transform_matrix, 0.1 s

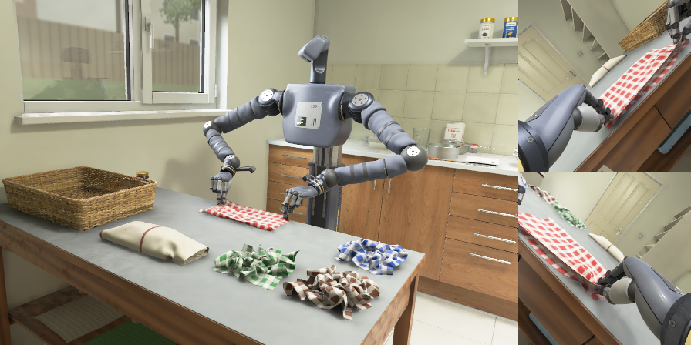R 501 -162 26, 46 19 -87, 81 33 49, 0, tips 15 43 124, 25 50 126, 6 47 126, -10 42 56, -22 42 51. L 476 124 25, 46 -18 -87, -81 32 -49, 0, tips 12 -47 122, 23 -43 123, 7 -53 128, -10 -43 56, -22 -42 51. Base. Camera 1664 813 463, -81 -55 -21, -57 82 4
right matrix: -0.377 0.807 0.455 0.501 0.926 0.325 0.190 -0.162 0.005 0.494 -0.870 0.026; gripper: 0.000; thumb: 0.015 0.043 0.124; index: 0.025 0.050 0.126; middle: 0.006 0.047 0.126; ring: -0.010 0.042 0.056; little: -0.022 0.042 0.051
left matrix: -0.367 -0.811 0.457 0.476 -0.930 0.318 -0.182 0.124 0.002 -0.492 -0.871 0.025; gripper: 0.000; thumb: 0.012 -0.047 0.122; index: 0.023 -0.043 0.123; middle: 0.007 -0.053 0.128; ring: -0.010 -0.043 0.056; little: -0.022 -0.042 0.051
base: 0.000 0.000 0.000

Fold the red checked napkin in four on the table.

right matrix: -0.376 0.806 0.456 0.500 0.926 0.325 0.190 -0.163 0.005 0.494 -0.869 0.023; thumb: 0.021 0.080 0.102; index: 0.017 0.030 0.116; middle: 0.004 0.029 0.113; ring: -0.010 0.043 0.056
left matrix: -0.367 -0.807 0.463 0.474 -0.930 0.316 -0.185 0.125 0.003 -0.499 -0.867 0.023; thumb: 0.020 -0.078 0.104; index: 0.017 -0.029 0.115; middle: 0.003 -0.028 0.113; little: -0.021 -0.042 0.051
